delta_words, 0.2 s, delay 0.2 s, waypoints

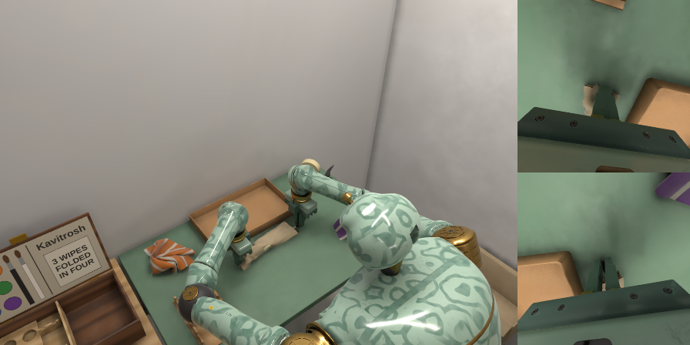R 106 1071 1017, -1 100 -1, 65 0 -76, 7. L -106 1068 851, 1 100 1, -58 -1 81, 0. Base. Camera 1087, -2 64 77, 100 4 0

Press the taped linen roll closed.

R right 14 away 12 tipaway 0 close 4 L right 0 open 1 B500500500
